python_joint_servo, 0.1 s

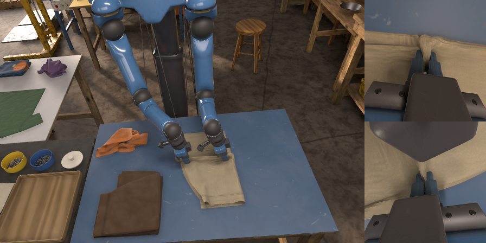R joints -37 28 74 10 -96 -59, 489 147 839, -2 21 -98, 99 14 0, 7. L joints 8 8 104 -17 -110 84, 463 332 840, -3 28 -96, 99 14 1, 13. Torso joints 661. Base. Camera 1267 292 1911, -69 -13 -71, -10 99 -8
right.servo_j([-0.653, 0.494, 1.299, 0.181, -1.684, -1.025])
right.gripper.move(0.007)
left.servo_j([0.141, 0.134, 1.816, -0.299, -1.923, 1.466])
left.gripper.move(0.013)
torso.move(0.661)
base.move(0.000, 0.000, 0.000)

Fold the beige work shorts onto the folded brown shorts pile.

right.servo_j([-0.651, 0.496, 1.284, 0.180, -1.676, -1.028])
right.gripper.move(0.006)
left.servo_j([0.146, 0.138, 1.800, -0.294, -1.918, 1.463])
left.gripper.move(0.007)
